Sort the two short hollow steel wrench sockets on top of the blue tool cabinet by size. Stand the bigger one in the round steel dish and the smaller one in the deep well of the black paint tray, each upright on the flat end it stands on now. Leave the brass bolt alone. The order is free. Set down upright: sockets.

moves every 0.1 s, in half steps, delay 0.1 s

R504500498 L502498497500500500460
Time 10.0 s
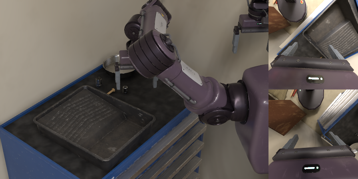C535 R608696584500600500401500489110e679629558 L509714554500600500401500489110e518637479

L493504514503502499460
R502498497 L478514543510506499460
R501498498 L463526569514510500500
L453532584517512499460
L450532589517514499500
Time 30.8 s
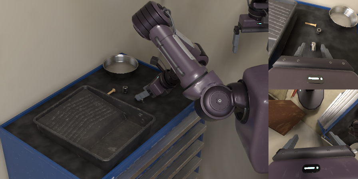C535 R608696584500600500401500489110e679629558 L514752598436568535548500588055e520649545

hold
hold
L498512499e493516507
L494524501e485532512
L494526501e484534513
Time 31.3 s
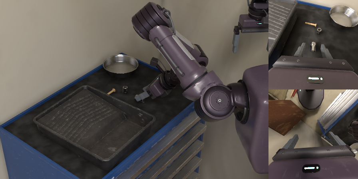C535 R608696584500600500401500489110e679629558 L513754598436568535547500588055e520650546

L497522501e488528511
L499516502e493520510
L500510500
L501504498
hold
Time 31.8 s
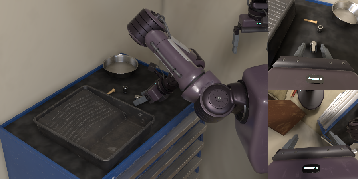C535 R608696584500600500401500489110e679629558 L512759599436568535547500588055e517656548

hold
L502498497500500500460
L502498497500500500460
L504498498500500500460
L503498499
L501498498499500502460
L501498498499500502465
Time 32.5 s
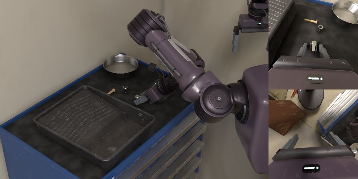C535 R608696584500600500401500489110e679629558 L512759599436568535548500588035e517656548

hold
hold
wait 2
L502476497501500498500
L502454497502498497500
L503452495497488491500
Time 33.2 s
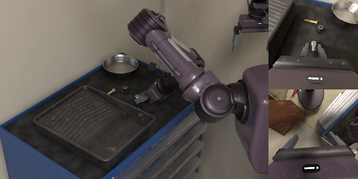C535 R608696585500600500401500489110e679629558 L512757599436568535548500588030e516655547

L503462492491480484500
L503468495492476480500
L502470497491474477500
L502472504491474477500e499490487
L498476511494476477500e509484494
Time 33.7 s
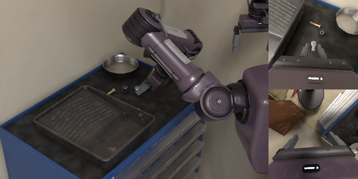C535 R608696584500600500401500489110e679629558 L512747598443580519531499595030e513651539

L496480517496476478500
L494484520497474479500
L493492522498474477500
L491496525498476477500
L492500526498476477500
